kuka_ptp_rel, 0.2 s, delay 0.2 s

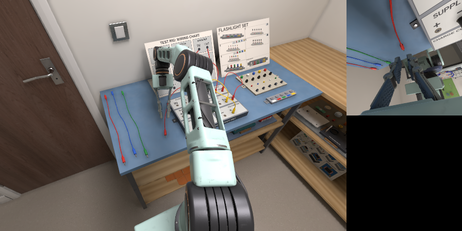R joints 23 73 27 47 -15 108 18, 502 -79 84, -67 24 -70, -35 -94 1, 18. Torso joints 370. Base. Camera -8 103 684, 61 -27 -75, -41 -91 0

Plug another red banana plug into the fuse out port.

PTP_REL {A1 1.86, A2 -1.99, A3 2.32, A4 5.72, A5 -1.87, A6 -4.53, A7 1.03}
